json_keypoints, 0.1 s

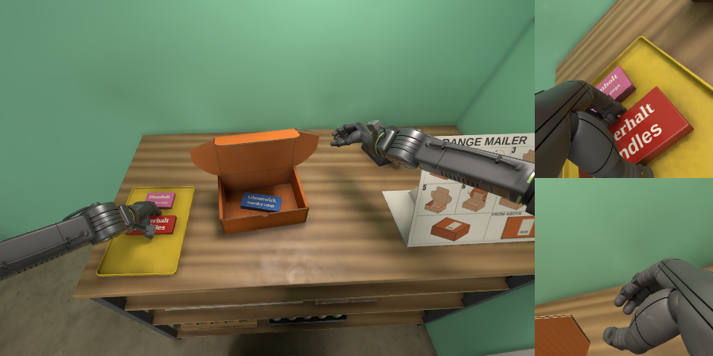R 645 -221 185, 31 75 -58, 92 -38 0, 24, tips 13 21 105, 18 58 105, 4 57 105, -10 58 102, -23 60 92. L 498 301 17, 0 0 -100, -100 3 0, 61, tips 13 -4 105, 17 -79 107, 3 -75 105, -10 -75 102, -23 -77 91. Base. Head -3 49. Camera 131 -4 630, 65 -3 -76, -5 -100 0
{"right": {"points": [608.2, -311.7, 254.1, 625.3, -213.0, 184.6, 665.6, -229.7, 184.4], "thumb": [12.6, 21.2, 104.8], "index": [18.0, 57.5, 105.4], "middle": [3.7, 57.2, 105.5], "ring": [-10.3, 58.1, 101.8], "little": [-23.0, 59.8, 92.0]}, "left": {"points": [497.4, 300.6, 137.3, 457.2, 301.7, 17.3, 537.9, 299.6, 17.3], "thumb": [12.8, -3.9, 104.6], "index": [17.1, -79.4, 107.0], "middle": [3.1, -75.0, 105.5], "ring": [-10.5, -75.3, 102.2], "little": [-23.4, -76.9, 91.0]}, "base": [0.0, 0.0, 0.000], "head": [-0.052, 0.861]}

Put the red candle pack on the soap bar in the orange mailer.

{"right": {"points": [608.1, -311.7, 254.2, 625.3, -213.0, 184.7, 665.4, -229.7, 184.5], "thumb": [12.5, 20.8, 105.0], "little": [-23.1, 59.2, 92.0]}, "left": {"points": [497.4, 300.6, 137.3, 459.9, 301.7, 17.3, 535.2, 299.7, 17.4], "thumb": [12.6, -7.6, 104.5], "index": [17.6, -85.2, 105.2], "middle": [3.1, -70.0, 105.5], "ring": [-10.5, -70.3, 102.2], "little": [-23.4, -71.7, 91.4]}}
